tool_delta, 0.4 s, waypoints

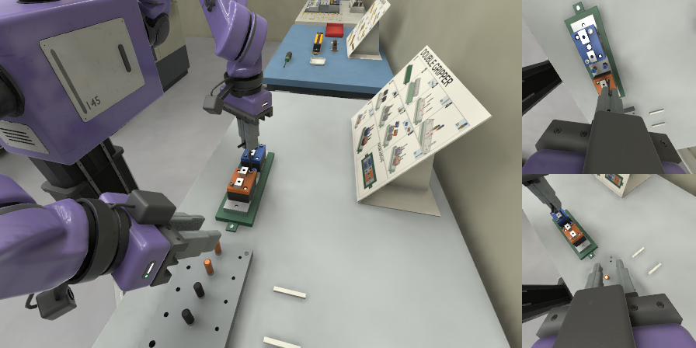R -83 283 188, 48 71 51, 72 1 -69, 26. L -26 310 437, 4 100 2, 73 -1 -69, 4. Base. Camera 471, 0 68 73, 100 0 0

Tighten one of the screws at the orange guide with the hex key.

R500500500 L500500502498499563496 B500500500
